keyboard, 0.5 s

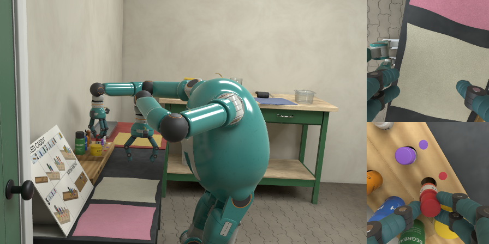R -408 545 2028, 2 100 -1, 87 -2 -49, 14, tips 0 -15 145, 12 18 147, -12 14 146. L -141 501 1555, -1 100 0, -98 -1 -21, 69, tips 0 44 145, 12 -42 146, -12 -42 146. Base. Camera 1461, 1 22 98, 100 -5 0

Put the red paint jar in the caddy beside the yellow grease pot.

R> d1 f12 w2 i1 l1 x14
